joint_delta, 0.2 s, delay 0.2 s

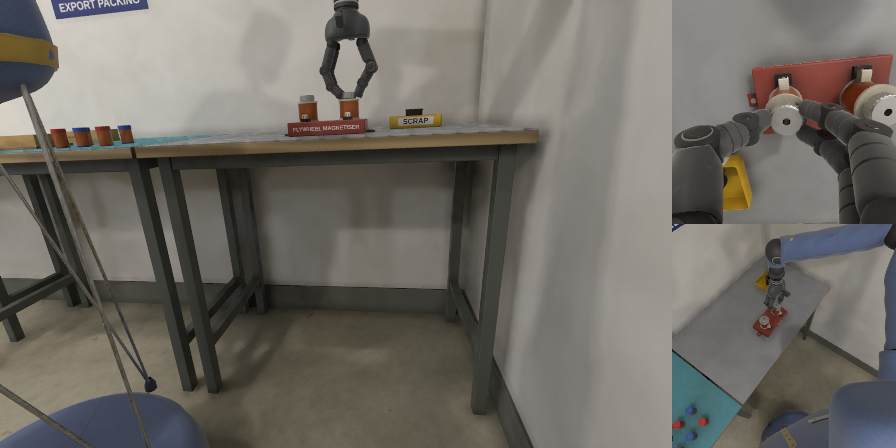R joints 111 35 -117 106 -72 12 48, 755 -191 907, 0 0 -100, -35 94 0, 27, tips 0 -25 176, 15 25 177, -15 25 178. Torso joints 630. Base. Camera 12 -720 845, 74 60 -31, 61 -79 -5

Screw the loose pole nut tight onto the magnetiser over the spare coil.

R479509534502474485949485t500511496i500492498m500491497
